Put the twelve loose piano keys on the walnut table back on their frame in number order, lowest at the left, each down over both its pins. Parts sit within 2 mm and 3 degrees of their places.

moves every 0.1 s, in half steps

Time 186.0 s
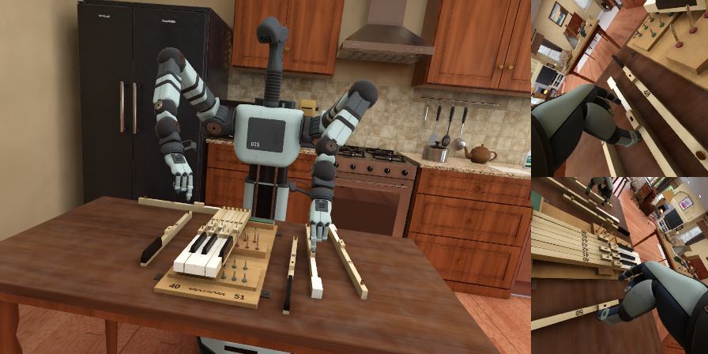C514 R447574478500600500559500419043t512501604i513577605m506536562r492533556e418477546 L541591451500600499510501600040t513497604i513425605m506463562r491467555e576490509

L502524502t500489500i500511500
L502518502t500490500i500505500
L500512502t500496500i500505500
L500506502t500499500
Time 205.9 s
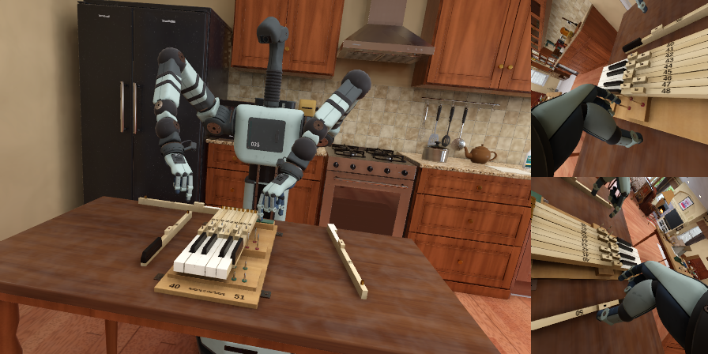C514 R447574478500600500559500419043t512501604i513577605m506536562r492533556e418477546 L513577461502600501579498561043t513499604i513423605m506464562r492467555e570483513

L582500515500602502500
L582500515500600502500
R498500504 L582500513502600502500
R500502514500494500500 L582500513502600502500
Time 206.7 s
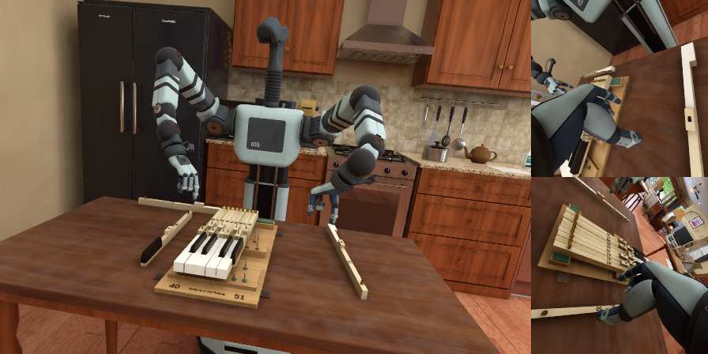C514 R448577492499600500575501434043t512501604i513577605m506536562r492533556e414476550 L549577466499600499565500424043t512499604i513423605m506464562r492466555e578494508

R507528618498450500500 L578500514502598498500
R507532624500446500500 L572506512502588498500
R509530620500448500500 L560514512500574498500
R510528608500454500500 L541536508500552498500
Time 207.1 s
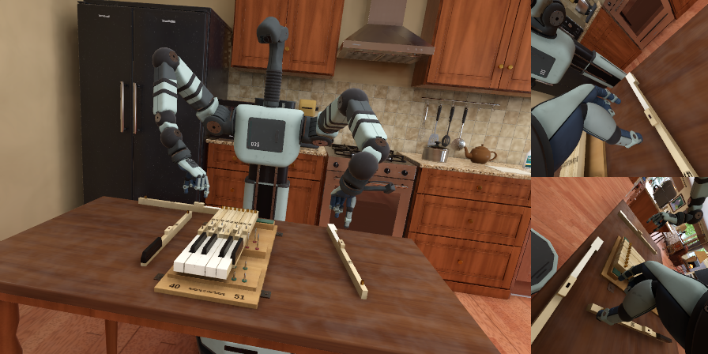C514 R449584518500600500594500467043t512501604i513577605m506536562r492533556e410476556 L564579468499600500509500400043t512499604i513423605m506464562r492466555e568497504

R508524590500460500500 L525558505500530498500
R505518562502472500500 L512556503500514498500
R502510538502482500500 L504540504
R502504520 L500520502
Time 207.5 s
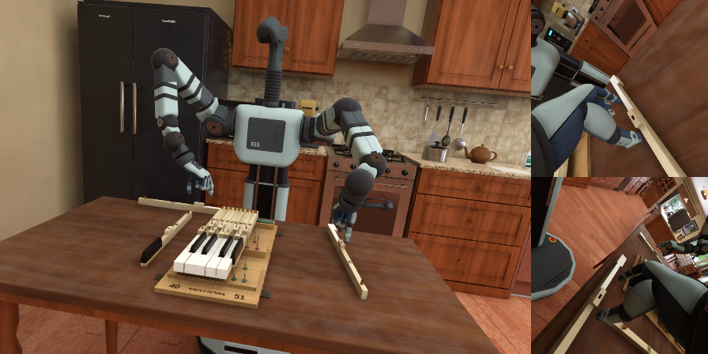C514 R450588530500600500599500486043t512501604i513577605m506536562r492533556e409476556 L566590469500600500499500400043t512499604i513423605m506464562r492466555e563504501

hold
hold
hold
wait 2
L500500504
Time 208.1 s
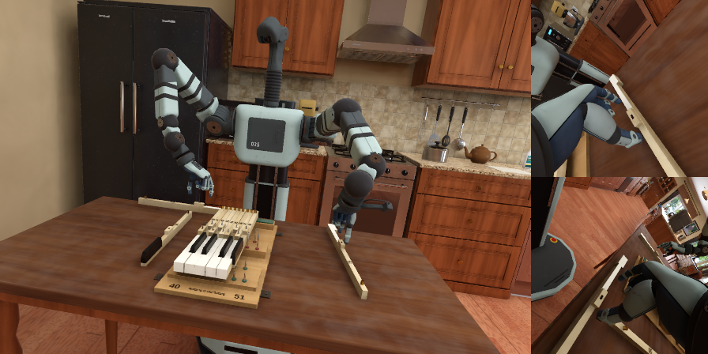C514 R450588530500600500599500486043t512501604i513577605m506536562r492533556e409476556 L566590469500600500499500400043t512499604i513423605m506464562r492466555e563505501

L498500504
hold
hold
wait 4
R500510502t500504500i500496500
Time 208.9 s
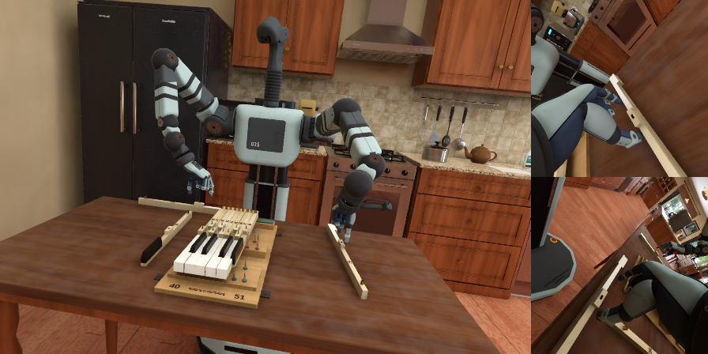C514 R450588530500600500599500486043t512501604i513577605m506536562r492533556e409476556 L565590469500600500499500400043t512499604i513423605m506464562r492466555e563505501

R498522502t500508500i500492500
R498532500t500511500i500489500
R500536500t501511500i500489500
R500530502t501510500i500495500
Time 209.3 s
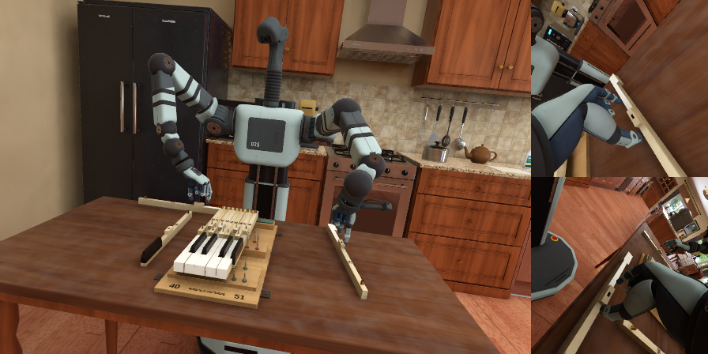C514 R450594530500600500599500486027t512511604i513566605m506536562r492533556e407482551 L565590469500600500499500400043t512499604i513423605m506464562r492466555e563505501

R500520502t500502500i500495500
Rt500501500i500496500
R500502502t500499500
R500502502t500506499i500494499r500501499
